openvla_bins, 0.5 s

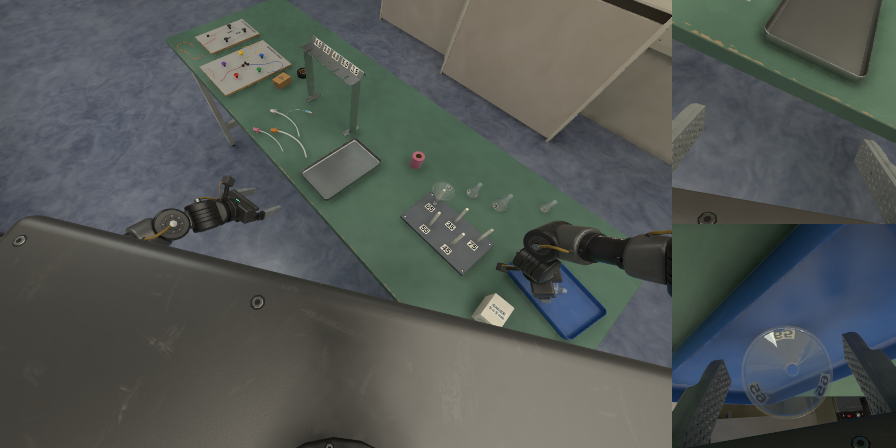R 632 186 758, 63 42 66, 14 -89 43, 83. L -235 -79 814, 53 -28 80, 78 53 -33, 110. Base. Camera 799, 0 -44 -90

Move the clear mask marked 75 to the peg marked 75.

126 124 120 128 128 128 231 128 128 128 128 128 128 255 128 128 128
